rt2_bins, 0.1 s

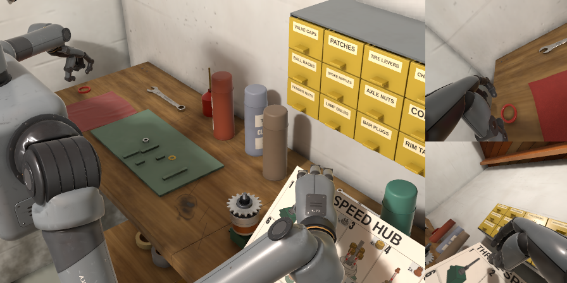R 473 -358 1131, 62 55 -56, 40 39 83, 12, tips 17 32 124, 25 61 124, 6 61 124, -14 61 121. L 497 762 956, 1 0 -100, -92 -39 -1, 29, tips 18 -15 108, 27 -77 109, 6 -44 75, -13 -40 67. Base. Camera -139 -918 1780, 48 68 -54, 80 -60 -5

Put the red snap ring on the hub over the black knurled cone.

0 128 128 128 128 128 128 222 128 128 128 128 128 128 128 128 128 128 128 128 128 128 125 128 128 128 179 128 128 128 128 128 128 128 128 128 128 128 128 128 128 128
